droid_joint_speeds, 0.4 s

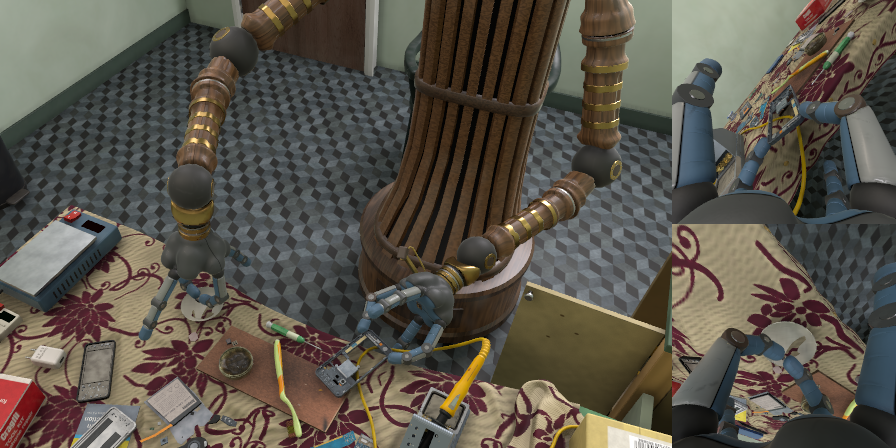R joints 37 65 -81 66 57 -79 -52, 866 -311 30, 17 -3 -98, 18 98 0, 5, tips 0 -13 163, 139 0 163, 0 12 163, -139 0 163. L joints 70 19 -97 94 -2 -11 111, 797 67 29, 90 -40 -16, -40 -92 0, 66, tips 0 42 178, 116 0 177, 0 -43 178, -116 0 177. Torso joints 254. Camera 1375 267 972, -63 -32 -71, -44 90 -1

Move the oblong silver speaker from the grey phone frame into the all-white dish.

[-0.01, -0.02, -0.01, -0.03, -0.02, 0.03, -0.01, 0.99, 0.000, 0.000, 0.000, 0.000, 0.000, 0.000, 0.000, 0.000, 0.000, 0.000, 0.000, 0.000, -0.01, -0.01, 0.01, -0.07, 0.00, 0.07, -0.01, 0.74, 0.000, 0.000, 0.000, 0.000, 0.000, 0.000, 0.000, 0.000, 0.000, 0.000, 0.000, 0.000, 0.000]
